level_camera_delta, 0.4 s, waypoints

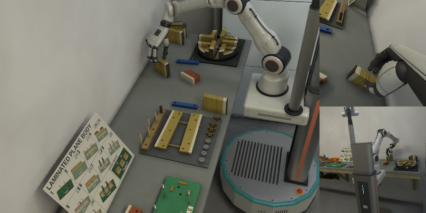R -107 1197 1711, 0 100 0, -76 0 -66, 36, tips 21 38 176, 34 95 178, 9 95 178, -14 57 94, -30 55 84. Base. Camera 2164, -6 68 73, 100 9 0

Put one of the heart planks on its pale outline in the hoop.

R501504500500500500499t500501500i500499500m500499500r500500500l500500500 B500500500
